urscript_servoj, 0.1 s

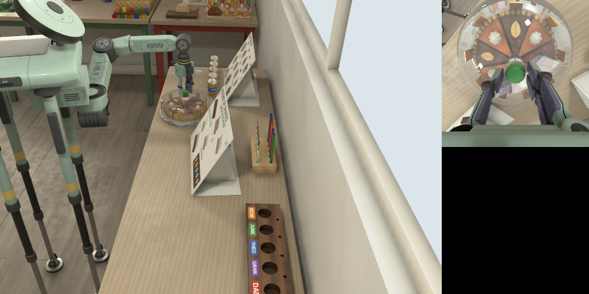R joints -84 113 83 97 67 94 -140, 651 261 135, 0 0 -100, 82 57 0, 42. Torso joints 602. Base. Camera 369 -1531 1045, 21 80 -57, 97 -24 2
servoj([-1.4612, 1.9642, 1.4457, 1.6924, 1.1663, 1.6374, -2.4502])
rq_move(166)
set_torso([0.602])
set_base([0.000, 0.000, 0.0000])

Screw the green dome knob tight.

servoj([-1.4607, 1.9638, 1.4446, 1.6927, 1.1671, 1.6390, -2.7481])
